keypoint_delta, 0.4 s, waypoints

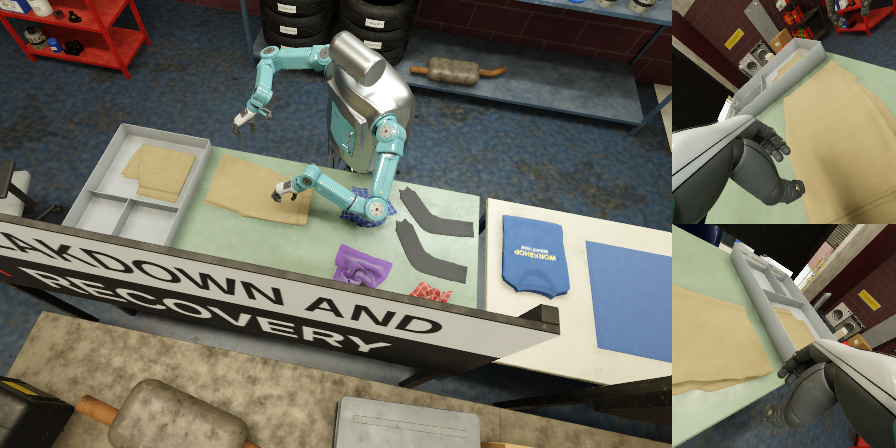R -347 1442 1218, 0 100 0, -94 0 -33, 43, tips 15 18 125, 21 76 126, 4 76 125. L -141 1448 876, -1 100 1, 100 1 -1, 40, tips 15 -19 124, 21 -74 125, 4 -74 125. Base. Camera 1585, 4 89 46, 100 -5 0

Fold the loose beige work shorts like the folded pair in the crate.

R620515390502499510499500494t500499500i500500500m500500500 L525528482496500498505500502t500500501i500500500m500500500 B500500500
